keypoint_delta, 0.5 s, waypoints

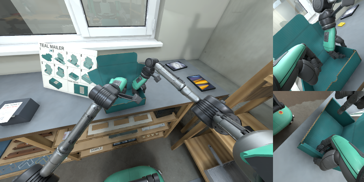R 43 450 411, 23 97 6, -93 24 -29, 11, tips 15 35 123, 21 61 125, 4 62 125, -12 61 121, -28 60 109. L -54 356 342, 5 93 36, -14 36 -92, 0, tips 21 -44 81, 17 -48 125, 6 -43 75, -10 -41 66, -22 -39 60. Base. Head -12 36. Camera 1261, 2 71 70, 100 -3 0

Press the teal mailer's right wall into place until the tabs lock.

R500501500490503497511497504t503528487i499482493m500491496r500497499l500500500 L609526508486496511480494511t500500499i500500500m500500500r500500500l500500500 B500500500
